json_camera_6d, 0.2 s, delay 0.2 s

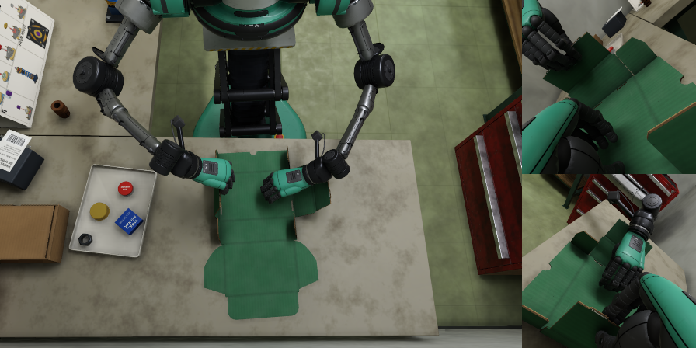R -113 12 1039, -3 34 94, 100 -3 4, 3, tips 15 32 123, 20 49 125, 5 51 124, -13 51 122, -28 54 110. L 39 46 1140, -29 43 86, 94 -2 33, 23, tips 15 -27 125, 21 -66 125, 4 -65 125, -13 -66 122, -27 -69 109. Base. Camera 1111, 3 -34 -94
{"right": {"position": [-0.113, 0.012, 1.039], "rotation": [-0.038, -0.941, 0.335, 0.999, -0.026, 0.040], "gripper": 0.003, "thumb": [0.015, 0.032, 0.123], "index": [0.020, 0.049, 0.125], "middle": [0.005, 0.051, 0.124], "ring": [-0.013, 0.051, 0.122], "little": [-0.028, 0.054, 0.110]}, "left": {"position": [0.039, 0.046, 1.140], "rotation": [-0.161, -0.904, 0.397, 0.943, -0.021, 0.333], "gripper": 0.023, "thumb": [0.015, -0.027, 0.125], "index": [0.021, -0.066, 0.125], "middle": [0.004, -0.065, 0.125], "ring": [-0.013, -0.066, 0.122], "little": [-0.027, -0.069, 0.109]}, "base": [0.000, 0.000, 0.000]}

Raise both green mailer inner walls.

{"right": {"position": [-0.112, 0.013, 1.040], "rotation": [-0.037, -0.941, 0.335, 0.999, -0.025, 0.038], "gripper": 0.029, "thumb": [0.015, 0.020, 0.124], "index": [0.020, 0.065, 0.125], "middle": [0.005, 0.065, 0.125], "ring": [-0.012, 0.064, 0.122], "little": [-0.028, 0.068, 0.109]}, "left": {"position": [0.040, 0.048, 1.146], "rotation": [-0.160, -0.905, 0.393, 0.942, -0.021, 0.334], "gripper": 0.029, "thumb": [0.016, -0.021, 0.125], "index": [0.021, -0.066, 0.125], "middle": [0.004, -0.065, 0.125], "ring": [-0.013, -0.066, 0.122], "little": [-0.027, -0.069, 0.109]}, "base": [0.000, 0.000, 0.000]}
